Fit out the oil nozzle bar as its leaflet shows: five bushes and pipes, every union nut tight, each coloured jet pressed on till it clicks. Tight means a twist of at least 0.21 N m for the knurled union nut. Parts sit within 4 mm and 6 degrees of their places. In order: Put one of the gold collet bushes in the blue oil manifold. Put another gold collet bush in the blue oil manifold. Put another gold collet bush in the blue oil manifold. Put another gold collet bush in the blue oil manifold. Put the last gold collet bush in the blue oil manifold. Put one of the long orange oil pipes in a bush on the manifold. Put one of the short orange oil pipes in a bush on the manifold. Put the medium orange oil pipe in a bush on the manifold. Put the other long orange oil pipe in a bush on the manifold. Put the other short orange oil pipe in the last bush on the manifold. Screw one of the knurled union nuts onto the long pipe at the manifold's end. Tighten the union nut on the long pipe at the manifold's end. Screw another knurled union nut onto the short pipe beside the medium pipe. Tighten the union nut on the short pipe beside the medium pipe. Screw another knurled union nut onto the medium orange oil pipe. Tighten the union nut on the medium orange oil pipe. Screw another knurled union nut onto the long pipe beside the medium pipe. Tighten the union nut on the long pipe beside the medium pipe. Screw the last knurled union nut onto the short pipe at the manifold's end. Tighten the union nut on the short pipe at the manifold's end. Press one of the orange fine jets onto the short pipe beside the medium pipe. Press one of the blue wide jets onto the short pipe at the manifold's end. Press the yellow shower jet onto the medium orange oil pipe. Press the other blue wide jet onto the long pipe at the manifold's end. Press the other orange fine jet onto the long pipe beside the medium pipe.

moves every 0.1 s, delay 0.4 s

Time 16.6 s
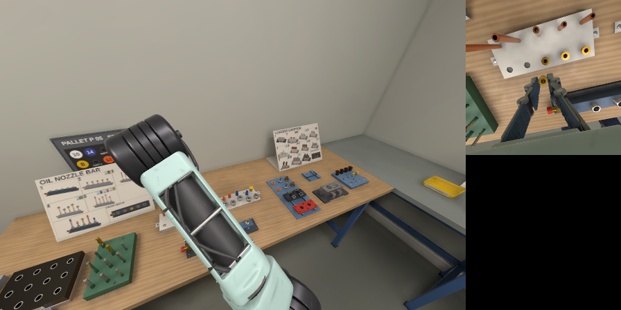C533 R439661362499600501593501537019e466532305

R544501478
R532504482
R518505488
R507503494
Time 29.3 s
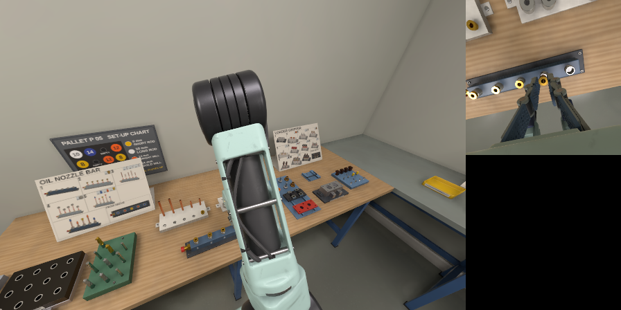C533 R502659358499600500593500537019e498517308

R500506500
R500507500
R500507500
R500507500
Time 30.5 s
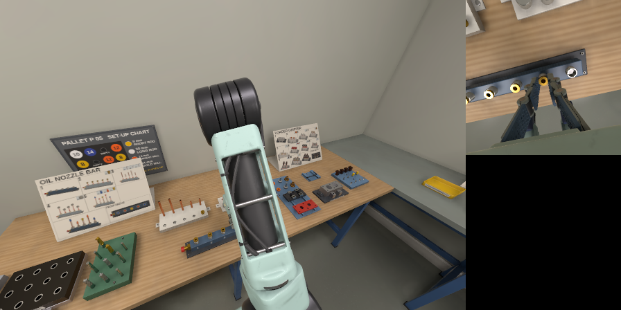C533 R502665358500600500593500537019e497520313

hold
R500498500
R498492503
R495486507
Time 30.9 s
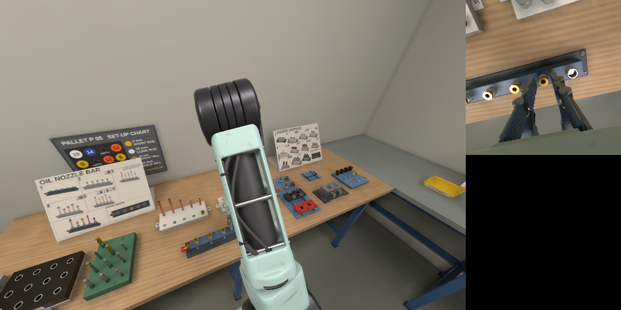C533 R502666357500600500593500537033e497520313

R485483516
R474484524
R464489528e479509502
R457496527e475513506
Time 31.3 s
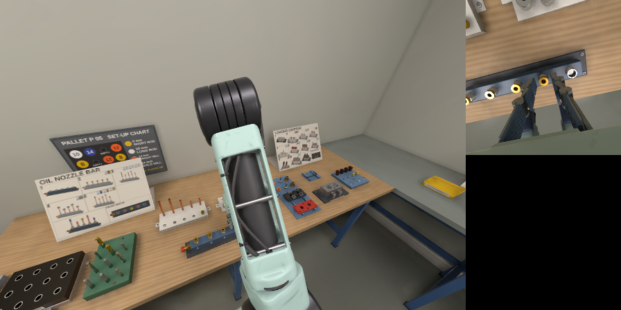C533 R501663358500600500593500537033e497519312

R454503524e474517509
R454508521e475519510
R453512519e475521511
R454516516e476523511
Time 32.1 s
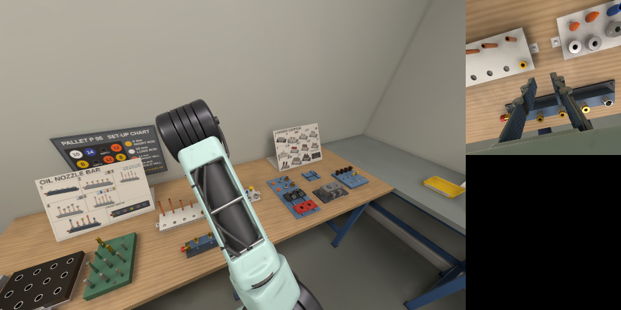C533 R469662377501600500593500537033e480529315

R500512500
R500504500
hold
hold
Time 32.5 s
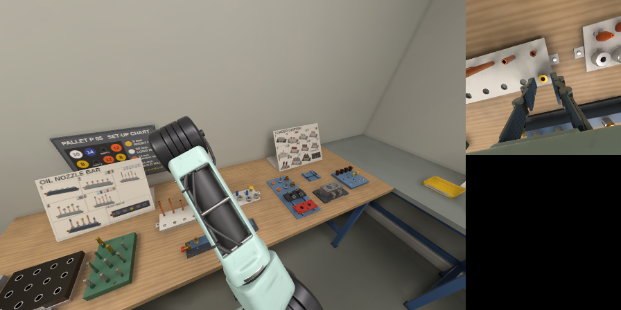C533 R459671381501600500593500537033e472538319

R501500500500500500467
hold
R500500500
hold
hold
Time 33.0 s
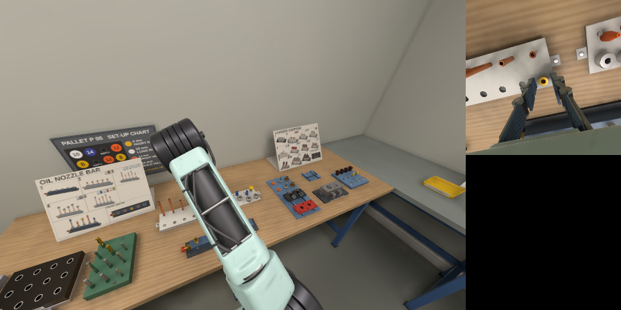C533 R459673381500600500593500537033e472540321

hold
R501494500
R502484500
R511477497
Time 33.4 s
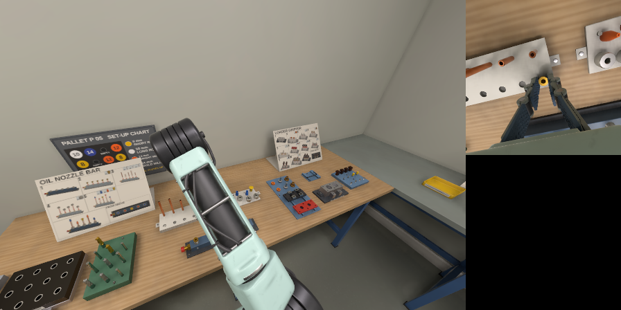C533 R459673381500600500593500537019e472540321

R526476494
R540479490
R548484489
R550490488
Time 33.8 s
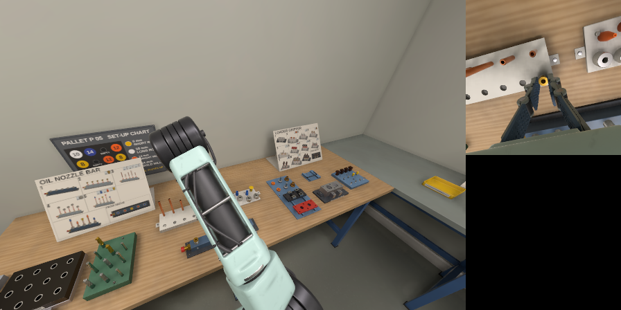C533 R459670381500600500593500537019e473538319

R550493487
R550494486
R552496485
R550498485e521490497
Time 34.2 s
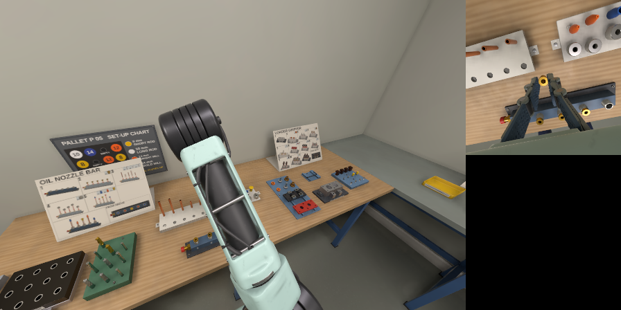C533 R475661377499600501593500537019e482528316

R549499484e520492497
R543501484
R531505486
R518505491
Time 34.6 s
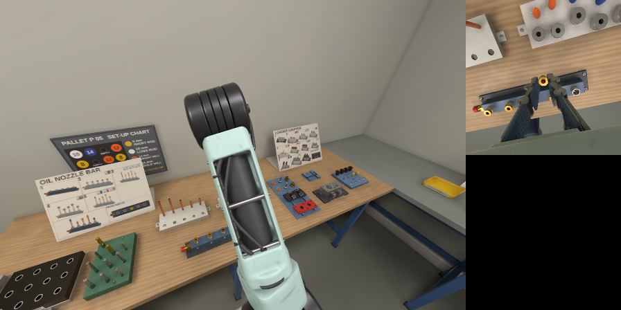C533 R497658371499600501593500537019e494521314

R506503496
hold
R500500500
hold
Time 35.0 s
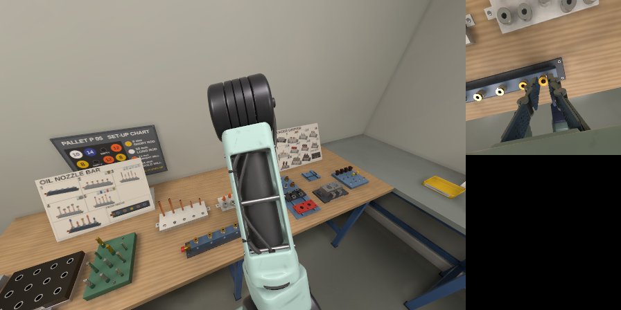C533 R514659364499600501593500537019e503518313

hold
R500503500
R500506500
R500507500
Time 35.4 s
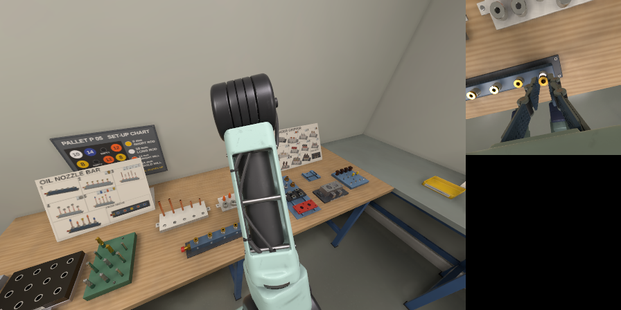C533 R516659363500600500593500537019e503518313

R500507500
R500507500
R500508500
R500507500
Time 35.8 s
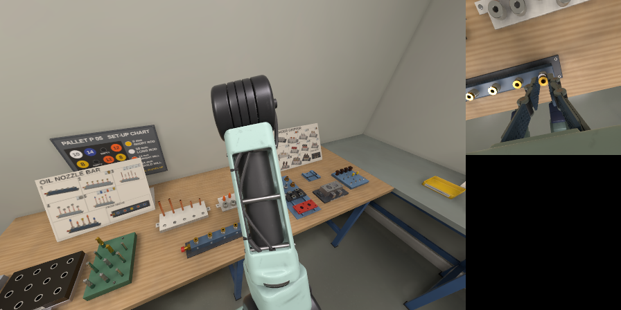C533 R516661363500600500593500537019e503519314

R500506500
hold
hold
R500502500500500500514
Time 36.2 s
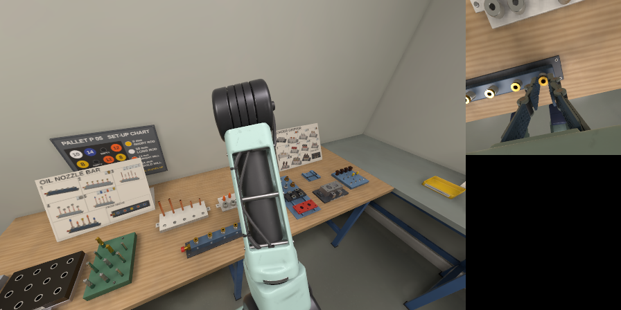C533 R516664363500600500593500537019e503521317

hold
hold
hold
R499498500
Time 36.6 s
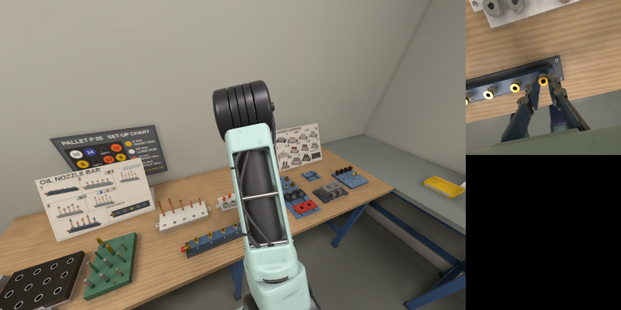C533 R516665363500600500593500537019e503521318

R497491503
R493483507
R481477507
R468475505
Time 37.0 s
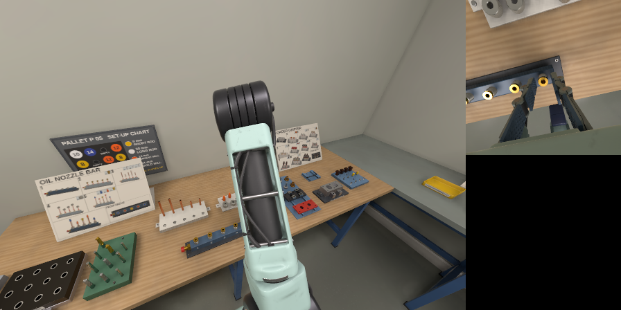C533 R516666363500600500593500537033e503521318

R457478497
R452485489
R451491483
R451495481
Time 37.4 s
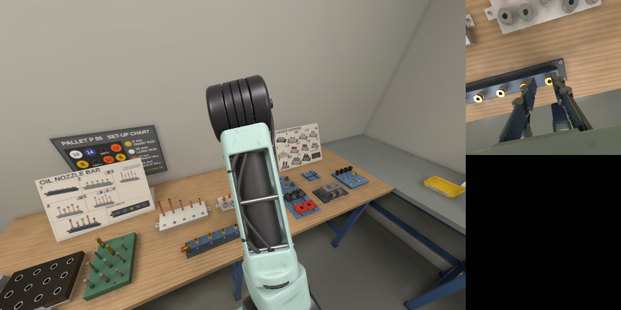C533 R510658365500600500593500537033e501519313

R450498480
R449500481e481501485
R449502482e479503487
R449504483e479505490
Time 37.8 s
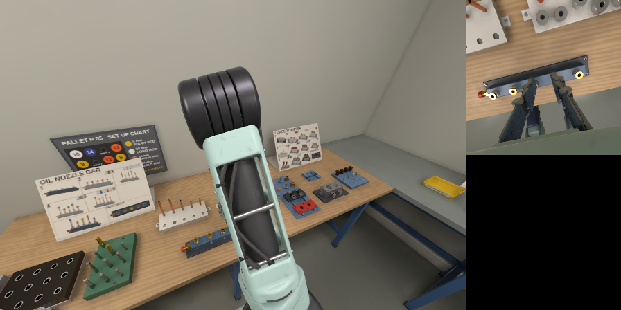C533 R490652361500600501593499537033e495516304

R449505486e478508493
R448507489e476510495
R448509492e474514498
R448511496e472517501
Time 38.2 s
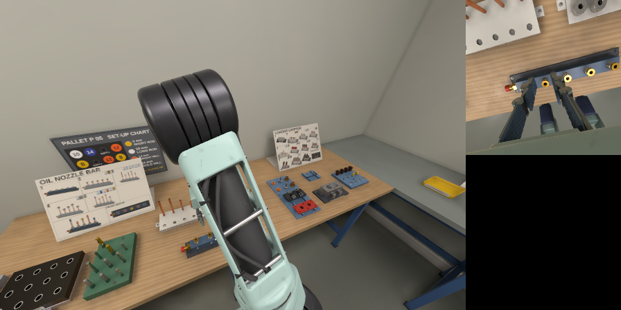C533 R468652352501600500593499537033e486516297

R448513503e471521505
R450514509e472525508
R454515518e473529512
R457516525e475532517
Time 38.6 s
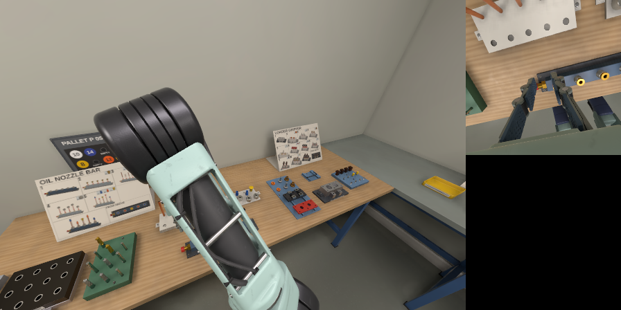C533 R446655348501600500593499537033e475521295

R462518533e478536523
R468517538e482537525
R477514539e488535525
R483512536e494530523
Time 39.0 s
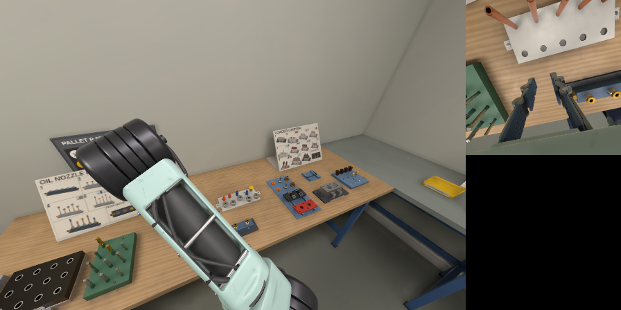C533 R425661354501600500593499537033e462532298

R488509529e496525519
R492506522e498518514
R497503512e500509507
Re501501502
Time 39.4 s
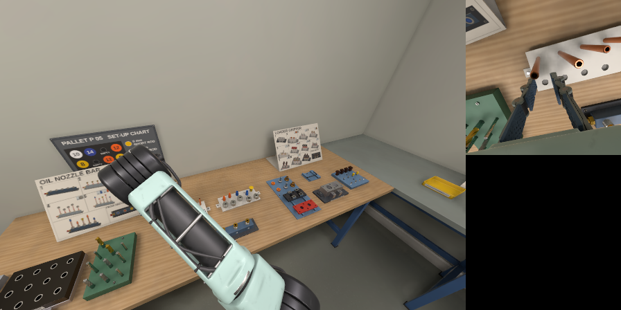C533 R412668369501600499593499537033e454548308

R500500501
hold
hold
R500500500500500500467
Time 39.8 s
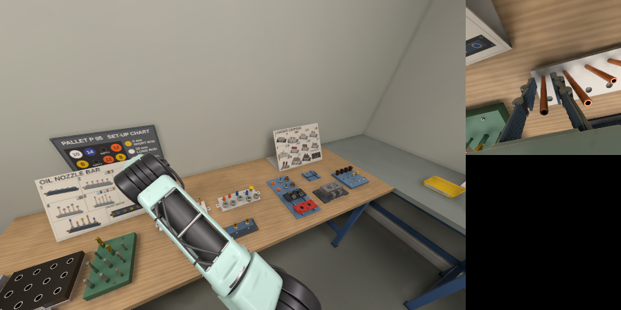C533 R409671376500600500593500537033e453557314

hold
hold
hold
hold
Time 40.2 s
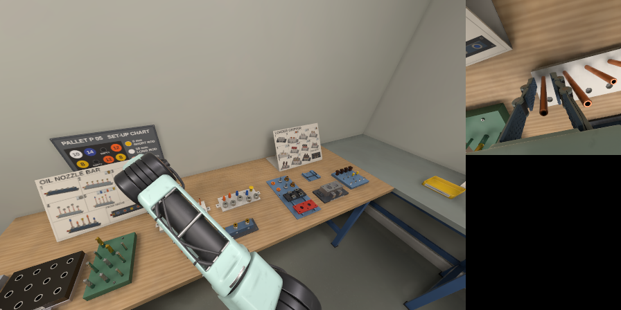C533 R409671377500600500593500537033e453557315

hold
R500498500
R500490500
R501480499
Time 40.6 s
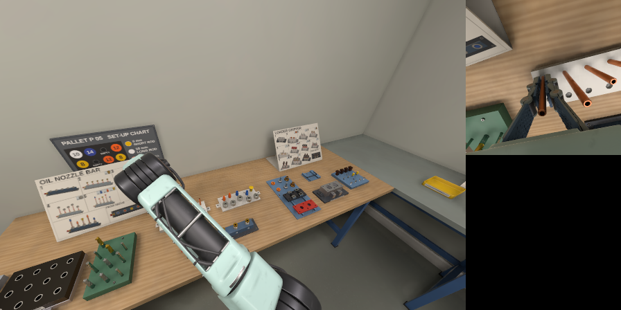C533 R409671377500600500593500537009e453557315

R504475493
R509473486
R518472478
R527471472
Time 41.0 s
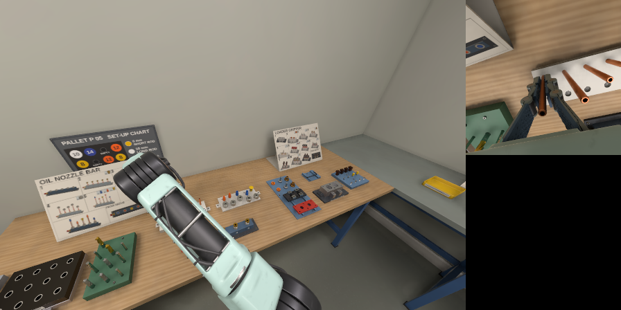C533 R409668377500600500593500537009e453556314

R534476470
R539483470
R542490471e523469479
R545494472e524472481
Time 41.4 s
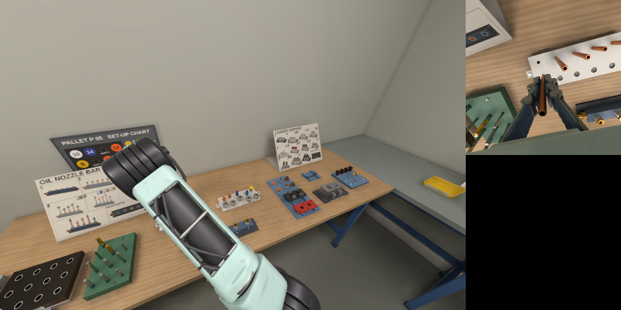C533 R414656369499600501593500537009e457544308

R546498473e525476484
R545502474e524480487
R544505475e523483490
R543508476e521486492
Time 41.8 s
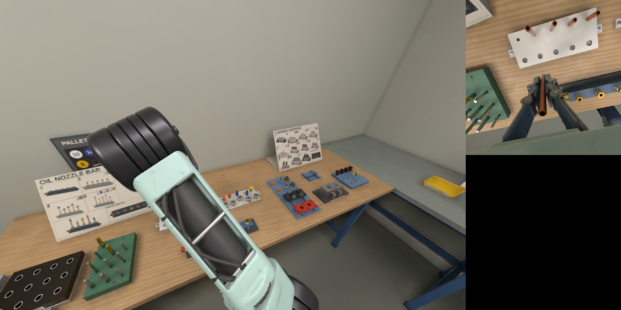C533 R432650357499600501593501537009e468527298

R533509480e514491494
R521509485e507496497
R509506492e502499499
hold
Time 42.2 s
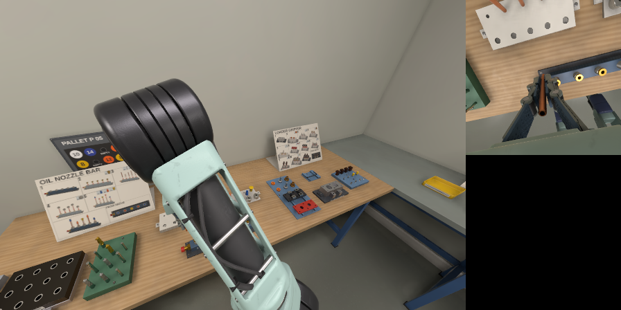C533 R451651345499600500593500537009e479518292

hold
R500500500
hold
R500503500
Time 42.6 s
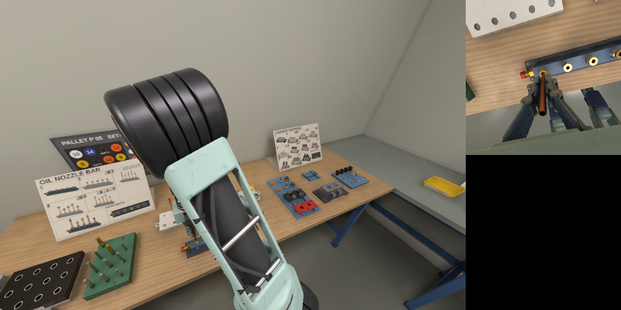C533 R459654340500600500593500537009e483515290

R500506500
R500507501
R500506501
R500507500500500501500
R500509500
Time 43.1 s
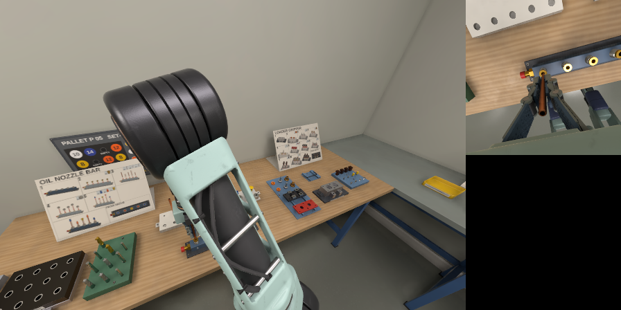C533 R459654340500600500593500537009e483515291

R500509500
R500507500
R500504500
hold
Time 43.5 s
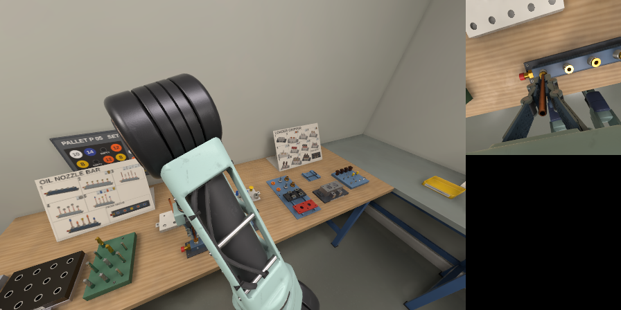C533 R459657340500600500593500537009e481517293

hold
R500501500500500500518
hold
hold
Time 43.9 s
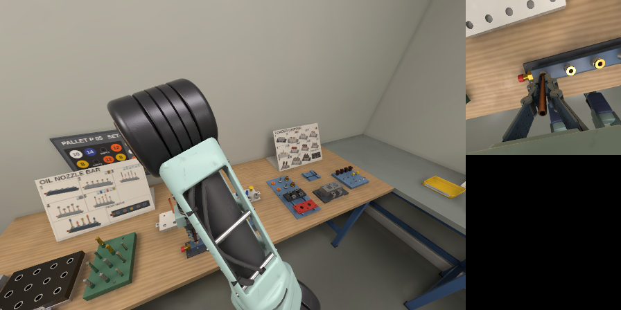C533 R459660340499600500593501537009e480518294

hold
hold
hold
R497498506
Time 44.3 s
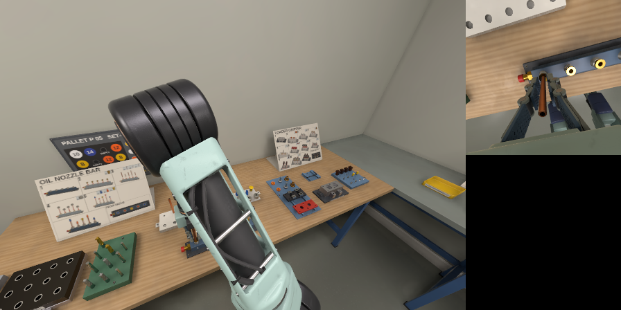C533 R459660340499600500593501537024e480518295

R493495517
R490496530
R488501542
R487508549
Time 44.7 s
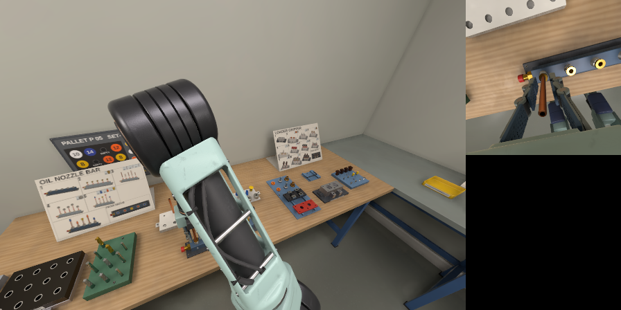C533 R459660340499600500593501537027e480518295

R486513549
R484514550e482530529
R484514549
R484514545
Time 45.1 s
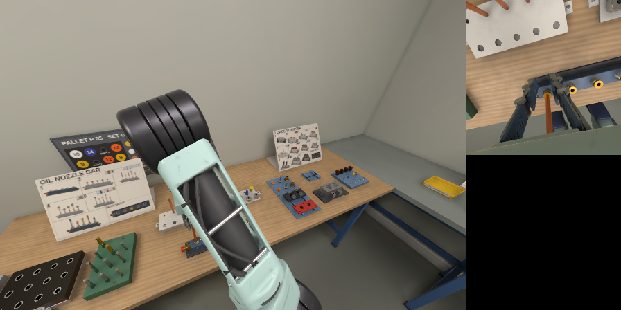C533 R454660355500600500593501537027e477522300

R485513541
R487510533
R490508525
R494505516
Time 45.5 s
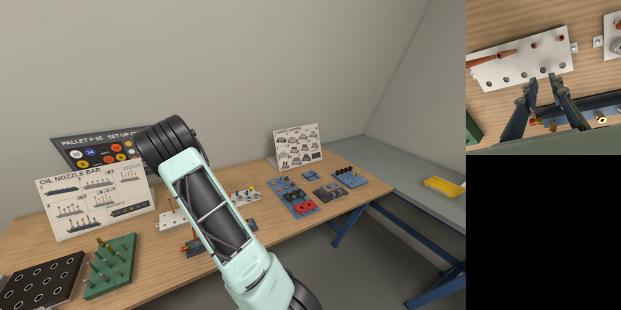C533 R448666376500600499593501537027e470535314

R497502507
hold
R500499500501500500500
R500500500
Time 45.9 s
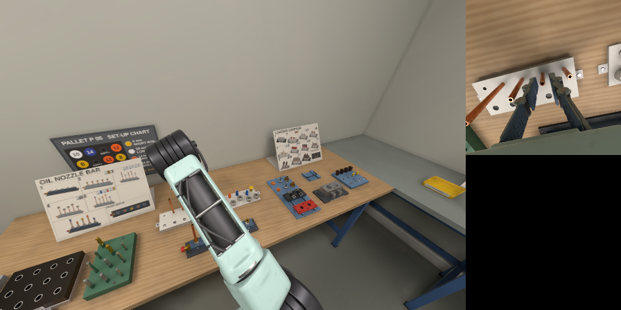C533 R443670389500600499593501537027e467547323

R500500500500500500473
hold
hold
hold
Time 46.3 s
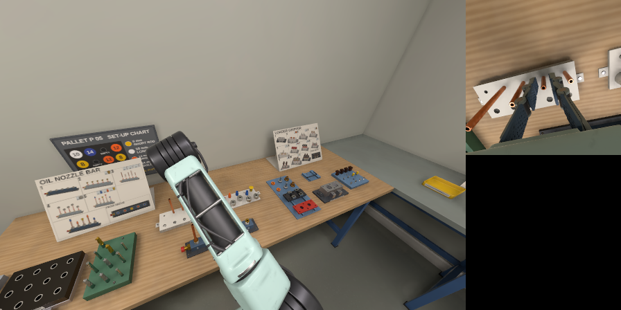C533 R442670390499600500593500537027e467548324

hold
hold
R500495500
R500485500
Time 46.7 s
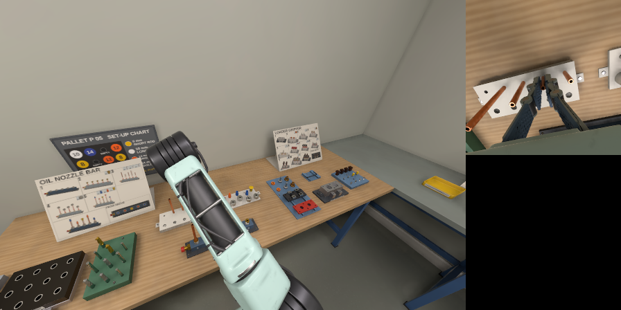C533 R442670390499600500593501537009e467548324

R503476496
R508472489
R516474479
R523479469
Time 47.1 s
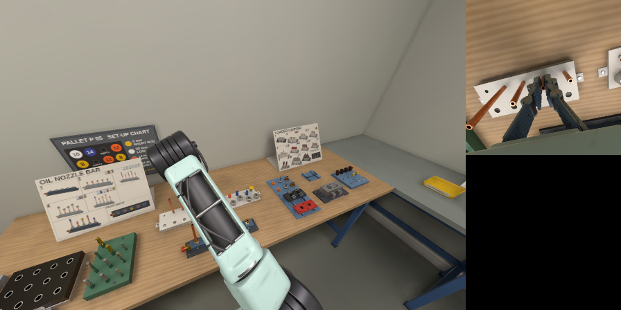C533 R442669390499600500593501537009e467548323

R528484462
R530488458
R530492457
R530494458e517476474
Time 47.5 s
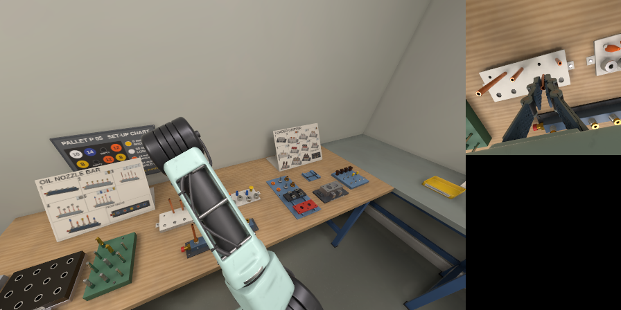C533 R447658383499600501593501537009e471538317

R530496459
R529498458
R525501463
R519504472
